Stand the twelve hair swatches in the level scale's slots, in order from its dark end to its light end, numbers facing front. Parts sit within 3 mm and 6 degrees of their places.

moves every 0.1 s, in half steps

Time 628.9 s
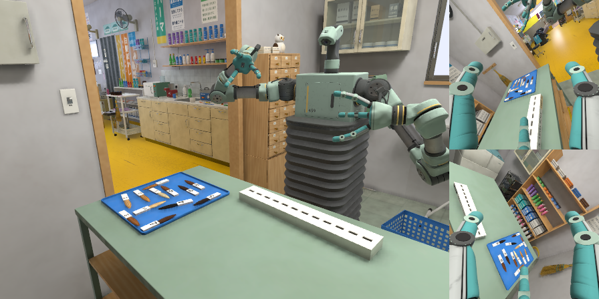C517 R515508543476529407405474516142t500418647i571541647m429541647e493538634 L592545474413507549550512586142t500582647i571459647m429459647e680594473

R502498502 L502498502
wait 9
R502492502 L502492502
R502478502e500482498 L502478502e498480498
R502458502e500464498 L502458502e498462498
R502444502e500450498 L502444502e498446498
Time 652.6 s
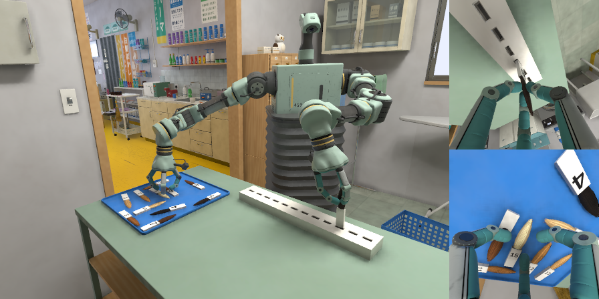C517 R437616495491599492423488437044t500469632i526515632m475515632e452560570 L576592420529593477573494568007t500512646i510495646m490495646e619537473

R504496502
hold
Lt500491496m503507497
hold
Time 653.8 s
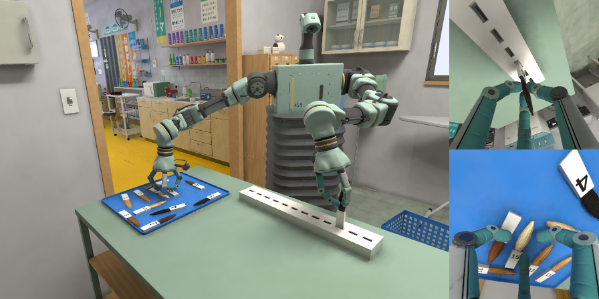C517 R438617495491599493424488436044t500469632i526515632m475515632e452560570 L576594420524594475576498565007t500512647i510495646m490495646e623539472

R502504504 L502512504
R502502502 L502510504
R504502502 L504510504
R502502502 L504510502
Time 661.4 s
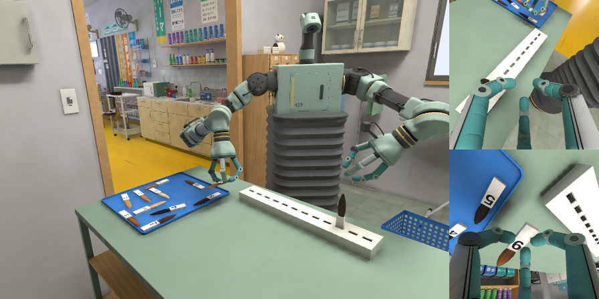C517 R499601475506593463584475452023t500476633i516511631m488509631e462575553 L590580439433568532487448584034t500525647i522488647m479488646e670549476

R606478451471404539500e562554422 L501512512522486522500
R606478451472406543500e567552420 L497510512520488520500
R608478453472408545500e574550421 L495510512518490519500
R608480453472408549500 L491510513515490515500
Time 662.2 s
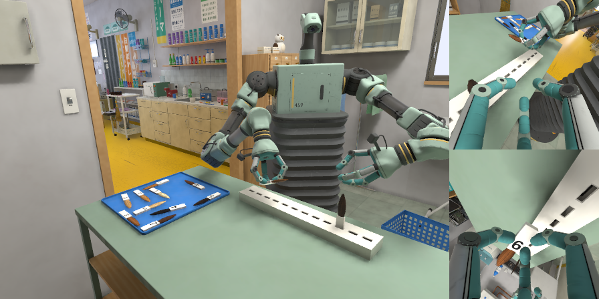C517 R536595457509580441578531554023t500475633i516510631m488509631e486590528 L586583442419548535489430571034t500525647i522488647m479488646e672560481

R604482453469418561500e571512440 L481504508
R595484456471426559500 L482504506
R583486463474438552500 L484500505
R560490475481454540500 L488500503
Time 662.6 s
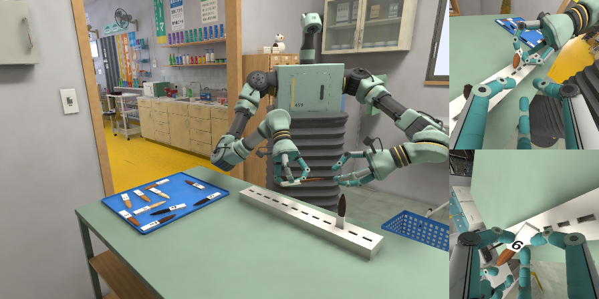C517 R552593448510573432535561571023t500475633i516510631m488509631e497591518 L583584442418546535490429570034t500525647i522488647m479488646e670562481

R541492484488470525500
R519494492493484513500
hold
R502496502
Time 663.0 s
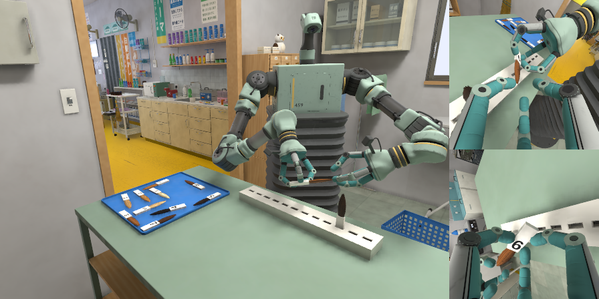C517 R556592447511571430522566571023t500475633i516510631m488509631e499590515 L582585442418546535490429570034t500525647i522488647m479488646e670562481

Rt500508495i500495499m499494499
hold
hold
hold
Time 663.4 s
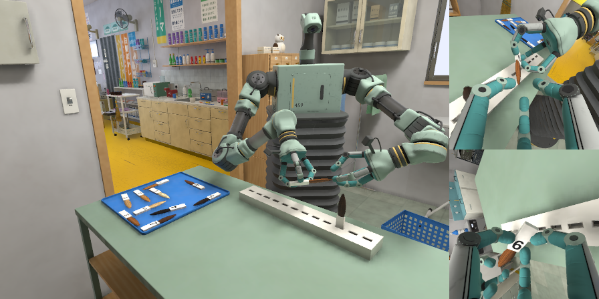C517 R556592447511571430522566571023t500476632i517510632m488509632e499590515 L582585442418546535490429570034t500525647i522488647m479488646e670562481

L498498502
R498498504
hold
hold
R500498502
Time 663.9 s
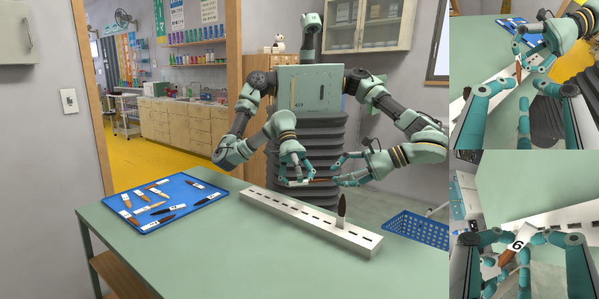C517 R556592447511571430522566571023t500476632i517510632m488509632e498590515 L582585442418546535490429570034t500525647i522488647m479488646e669562481

hold
hold
L492502497498508504500t500494500i495502500m504502500
L483508491495516510500
L461512493493518513500t500494500i495503500m504502500
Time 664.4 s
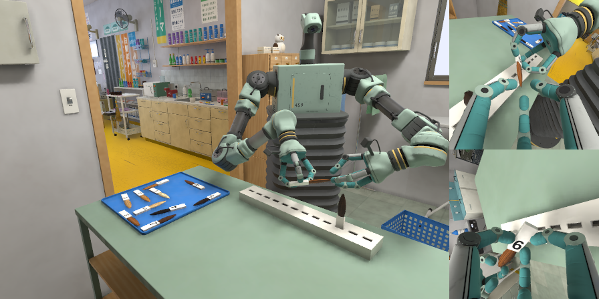C517 R556593447511571430522566571023t500476632i517510632m488509632e498590515 L581586441419544538496430571026t500520647i518489647m482489647e666562480

L446514499495516510500t500494500i495503500m504502500
L434514508496510504500t500494500i495503500m504502500
L437510513t500494500i495503500m504503500
L455506512t500494500i495503500m504503500
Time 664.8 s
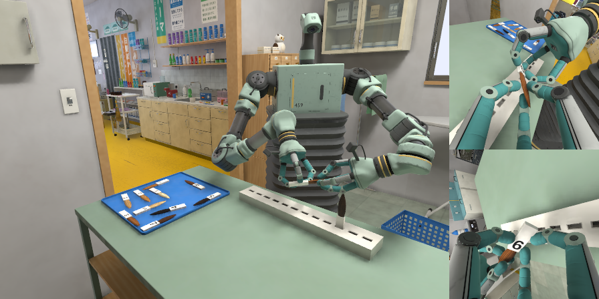C517 R555593447511571430522566571023t500476632i517510632m488509632e498590515 L570588442420542542502431573014t500513647i513493647m486492647e655563478

L477502508t500494500i495503500m504503500
Lt500498500i495503500m505502500
Lt500497498i497503498m503502498
Rt500506497i495497496m504496496 Lt500494496i494505495m507505495
Lt500491495i491506494m509506494
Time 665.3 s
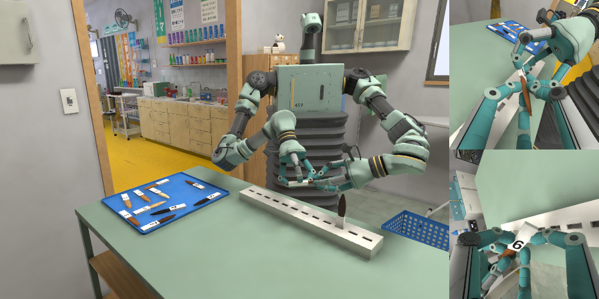C517 R555593447511571430522566571023t500476632i517510632m488509632e498590515 L568589442420542542502432573008t500511647i509494647m489493646e653563478

Lm508506495
Rt500505498i498498498m502497498 Li492506495
Rt500502499i500499500m500499499 Li493506495m507506496
Rt500499500i502500501m499500501
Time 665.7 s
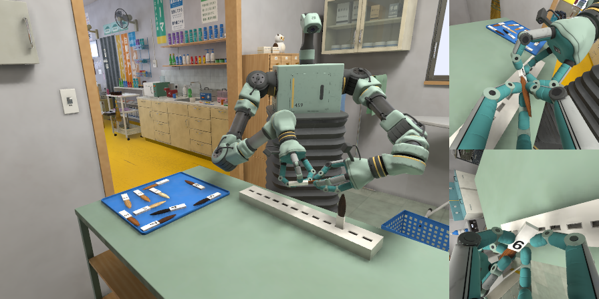C517 R555593447511571430523566571022t500476632i515511631m489510631e498590515 L568589442420542542502432573007t500511646i509494646m489493646e653563478

Rt500497500i503501501m497501501
R500496504t500496500i504501501m496502501
R495488512500500502500t500496500i505502500m495503500
R486482521502498504500t500495500i507504500m489505500 L504496504498500500500
